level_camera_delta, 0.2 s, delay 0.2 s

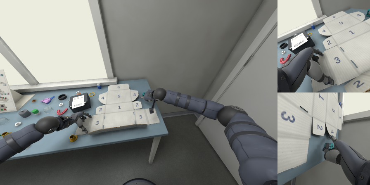R 100 517 515, 39 82 43, -83 11 55, 0, tips 30 83 87, 27 143 97, 5 41 64, -10 37 59, -21 38 55. L -329 536 328, 31 95 6, 16 1 -99, 65, tips 17 9 124, 16 -97 126, 6 -44 65, -10 -42 58, -22 -41 53. Base. Camera 551, 0 65 76, 100 0 0

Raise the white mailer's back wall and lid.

R481526512501497501500t500500500i500499500m500500500r500500500l500500501 L502525497499500500485t498488502i499507501m500499500r500500499l500499498 B500500500
